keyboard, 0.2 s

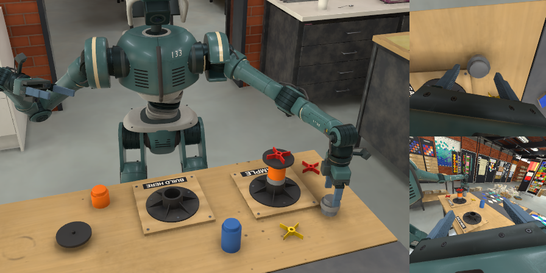R -438 580 1178, 93 7 -35, -30 -36 -88, 110. L 395 847 1038, 0 100 0, 0 0 -100, 78. Base. Camera 921, 0 53 85, 100 0 0

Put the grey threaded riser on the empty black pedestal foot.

L> d1 f18 s2 x7
